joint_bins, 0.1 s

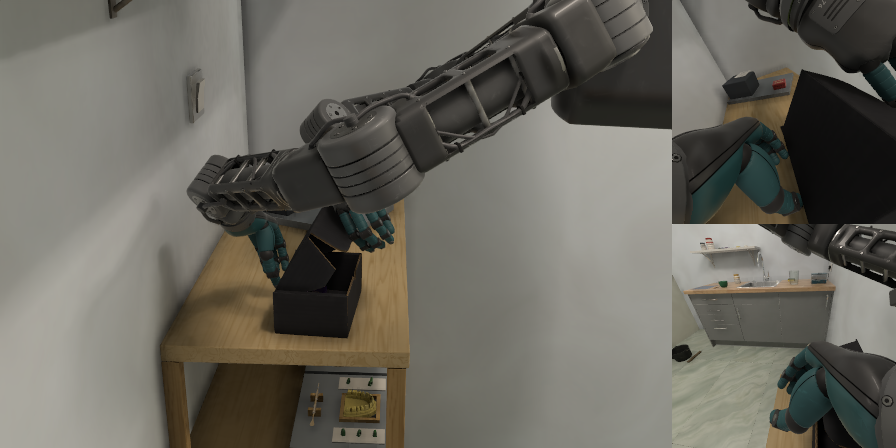R joints 49 19 -72 89 96 -76 -23, 332 69 999, -57 -7 -82, -6 100 -4, 30, tips 15 24 124, 21 69 125, 4 70 125, -15 70 122. L joints 58 37 -81 74 108 -60 -51, 509 122 930, -29 -3 -96, -19 98 2, 50, tips 16 -14 125, 21 -80 126, 4 -79 125, -12 -80 122. Torso joints 495. Base. Camera 86 1262 1473, 25 -90 -35, -96 -27 -1

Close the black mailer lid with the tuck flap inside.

127 129 127 129 124 131 126 79 128 128 128 128 128 128 128 128 128 128 128 128 130 126 129 125 133 119 131 133 127 128 128 128 128 128 128 128 128 128 128 128 128 128 128 128
